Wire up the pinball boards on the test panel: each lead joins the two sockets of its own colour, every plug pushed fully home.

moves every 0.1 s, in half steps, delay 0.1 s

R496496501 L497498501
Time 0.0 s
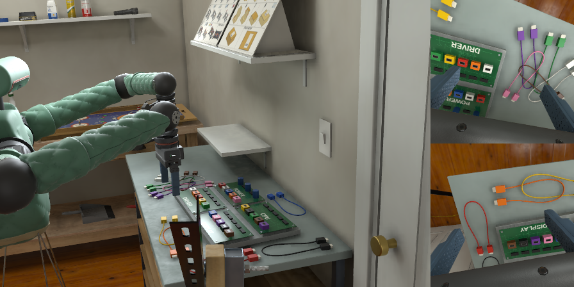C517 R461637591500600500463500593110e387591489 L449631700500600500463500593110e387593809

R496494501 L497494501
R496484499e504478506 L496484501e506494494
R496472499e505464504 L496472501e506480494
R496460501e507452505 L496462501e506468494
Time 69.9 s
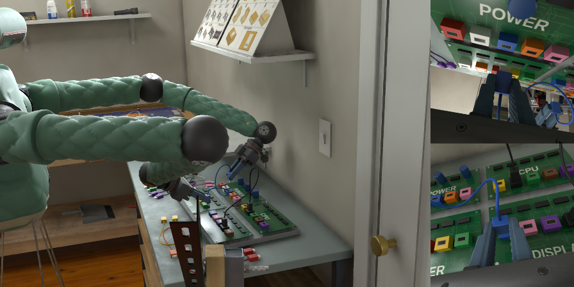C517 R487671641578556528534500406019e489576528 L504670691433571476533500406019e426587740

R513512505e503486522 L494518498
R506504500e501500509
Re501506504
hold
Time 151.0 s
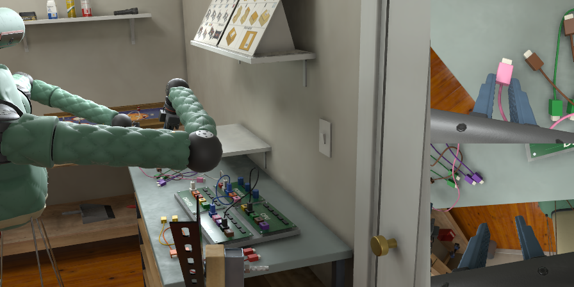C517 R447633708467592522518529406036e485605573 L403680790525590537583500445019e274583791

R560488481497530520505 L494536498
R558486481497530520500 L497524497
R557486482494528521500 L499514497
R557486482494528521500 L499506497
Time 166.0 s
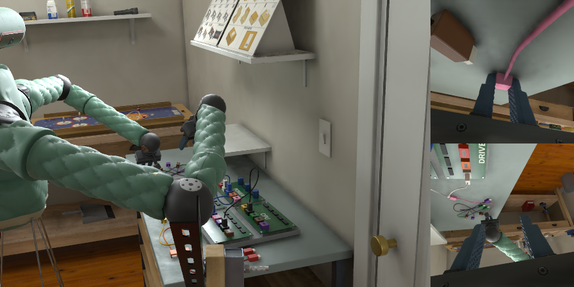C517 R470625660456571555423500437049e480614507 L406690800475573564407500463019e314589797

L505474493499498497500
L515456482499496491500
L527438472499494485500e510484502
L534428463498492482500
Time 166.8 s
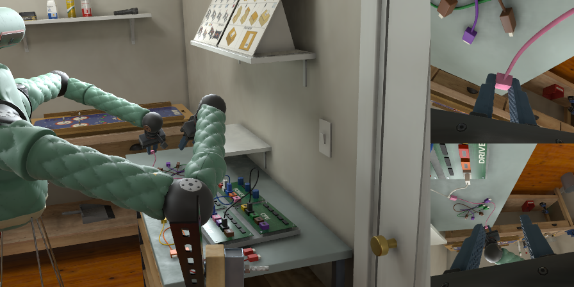C517 R470625659456571555423500437049e480614507 L419664788484579559414518452019e313584797

L547412453496486475500e533480501
L550414450494486475500e536480500
L549414452494486475500e539480499
L550414450494484475500
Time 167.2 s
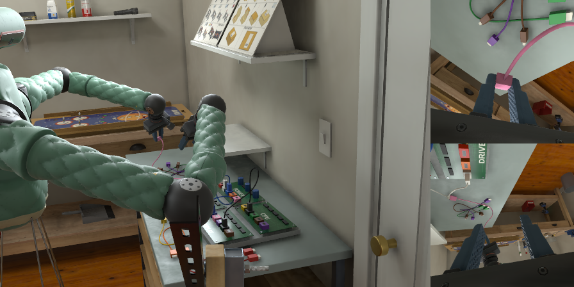C517 R470625659456571555423500437049e480614507 L428648779493583555423531444019e317580798

L550414450494484476500
L545416452494486476500
R499498497 L543414452494486476500
L537414452492484476500
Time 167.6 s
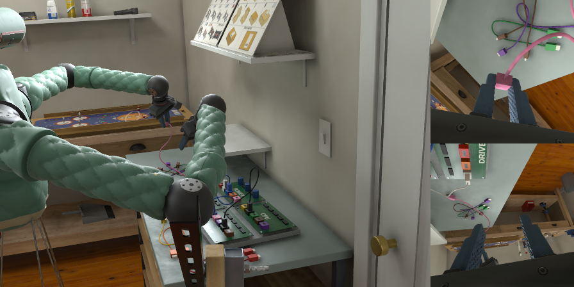C517 R470625660455571555423500437049e480614507 L440628767504587550438541433019e325575797

L532414452492484476500e536472496
L523412453491484478500
L514410454491484478500
L508408454489484477500
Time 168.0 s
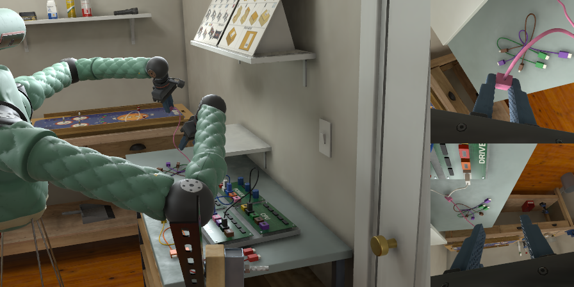C517 R470625659455571555423500437049e480615507 L446609758513588545455546423019e329569796

L502406454489484477500
L495404456488484479500
L488404457488486479500e508474496
R497496503500502500500 L481404457488486479500e501474498
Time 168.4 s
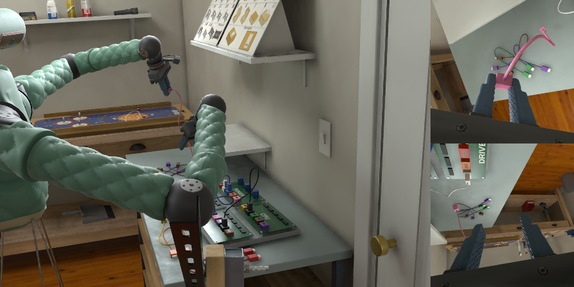C517 R470625660456571555423500437049e480615507 L445591749522589540471545416019e330566796

R494496511 L473400456487484478500e497472497
R487498523 L471402458486484480500
R485498535500502500500 L472402460488484481500
R482498549 L473404463487486483500
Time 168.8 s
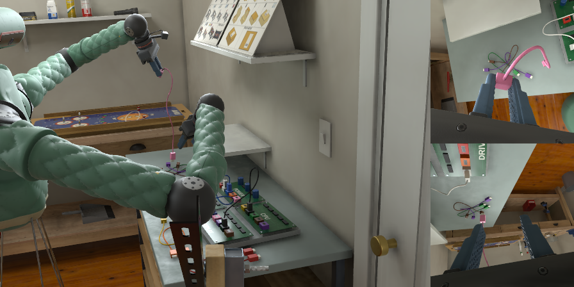C517 R468625664456571555422500437049e481614510 L440570741532588534488539409019e327560795

R480498556500502500500 L474406465489488483500
R474496561500504500500 L475406468490488486500e508470495
R475496559 L479412471490490488500e511470493
R477496558503504499500 L482434474491492488500e508480495
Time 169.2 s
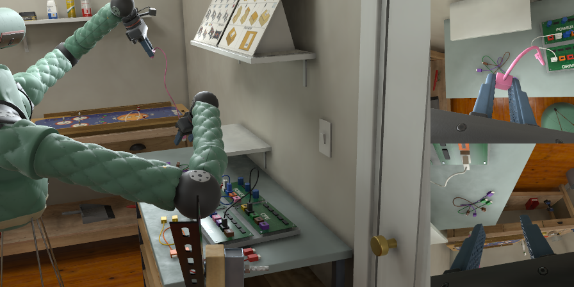C517 R463625678457571556421500439049e484614525 L434548733540587529502531405019e328552794

R477496558 L485458477493492491500
R478498549500502500500 L487480483494494494500
R483496541500502500500 L490492486496496494500
R488496528 L491496488498498495500
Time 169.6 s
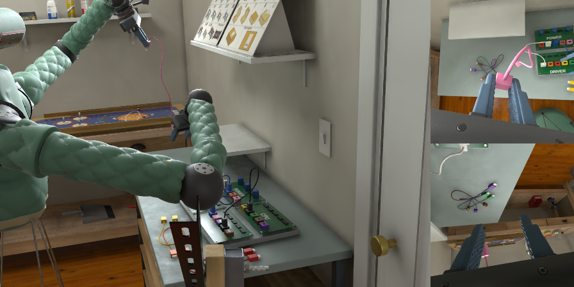C517 R459625689458571557420500441049e485614534 L432542730543586527508526404019e327550793

R493496514 L493496489499498497500
R497496503
hold
hold
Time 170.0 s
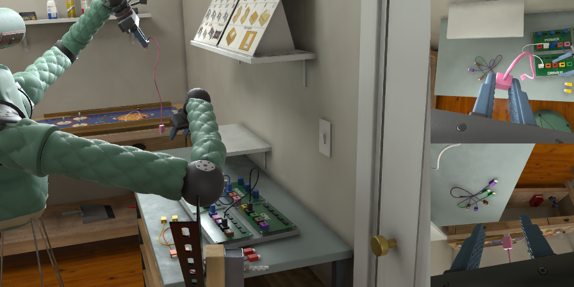C517 R458625693458571557419500441049e486614538 L431542729544585527510525404019e327550794

hold
hold
hold
hold
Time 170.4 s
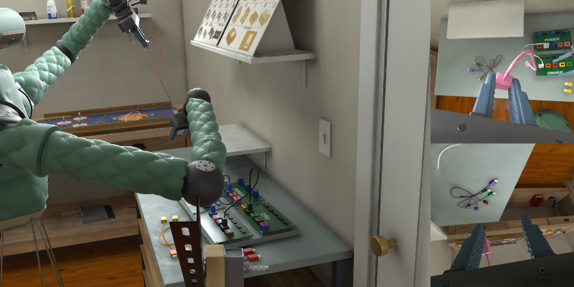C517 R458625693458571557419500441049e486614538 L431542729544585527510525404019e326550794

L498498495
hold
hold
hold
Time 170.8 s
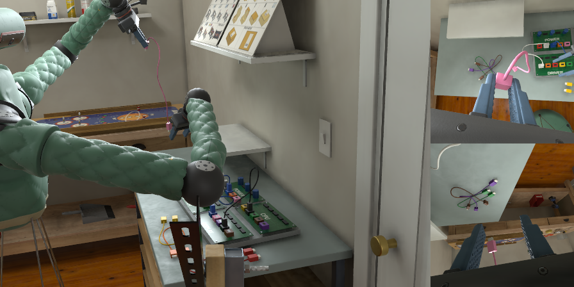C517 R458625693458571557419500441049e486614538 L431543729544585527510525404019e326550794

hold
hold
hold
hold
